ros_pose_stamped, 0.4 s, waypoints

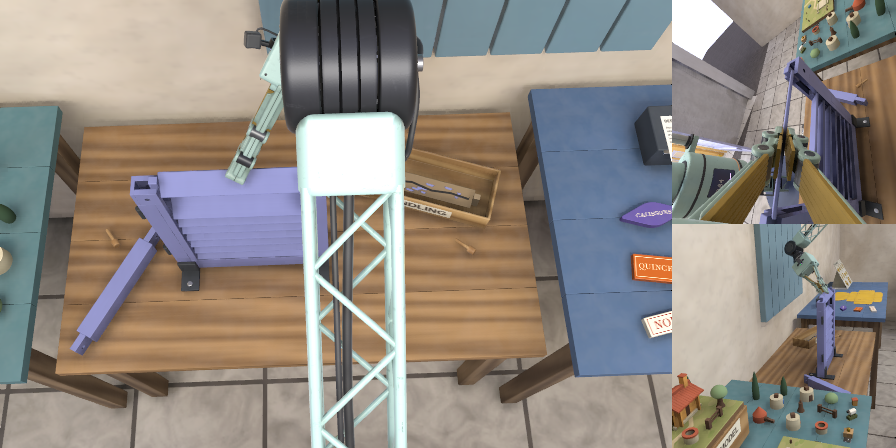R 741 38 423, -52 60 -60, 69 -12 -71, 5. Camera 215 -14 1428, 36 -8 -93, -22 -98 0
pose: {position: {x: 0.7411, y: 0.0380, z: 0.4230}, orientation: {x: -0.747, y: -0.494, z: 0.055, w: 0.441}}
gripper: {position: 0.0048}

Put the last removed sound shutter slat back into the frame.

pose: {position: {x: 0.7413, y: 0.0380, z: 0.4061}, orientation: {x: -0.749, y: -0.496, z: 0.052, w: 0.437}}
gripper: {position: 0.0000}
